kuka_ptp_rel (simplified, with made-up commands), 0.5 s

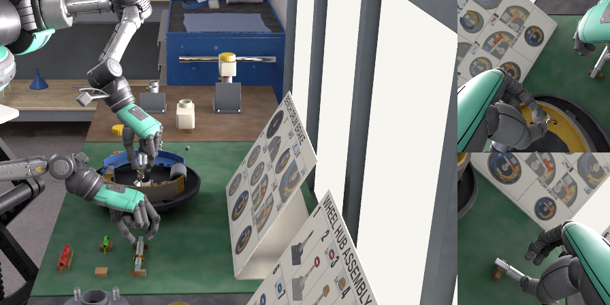R joints 44 38 -52 93 34 -43 17, 603 -113 50, 27 5 -96, 83 48 26, 22, tips 15 29 124, 24 65 125, 6 66 125, -10 40 66, -22 39 60. L joints 108 28 -113 105 58 -65 87, 521 28 139, -2 1 -100, -100 2 2, 8, tips 15 -31 125, 15 -63 125, 7 -45 64, -10 -42 57, -21 -41 52. Torso joints 274. Base. Camera 1338 -1214 800, -40 83 -39, 90 44 2

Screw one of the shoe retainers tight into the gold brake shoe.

R: PTP_REL {A1 0.01, A2 0.01, A3 0.00, A4 -0.07, A5 0.08, A6 0.06, A7 -0.06}
R: GRIP(21.5)
L: PTP_REL {A1 -0.85, A2 1.26, A3 -0.74, A4 2.09, A5 -4.36, A6 1.14, A7 2.90}
L: GRIP(0.0)
L: SET_thumb({thumb_x 0.2, thumb_y -10.6, thumb_z -4.6})
L: SET_index({index_x 1.1, index_y 9.7, index_z -3.3})
L: SET_middle({middle_x 0.0, middle_y 0.1, middle_z -1.0})
L: SET_little({little_x -0.7, little_y -1.4, little_z -1.4})
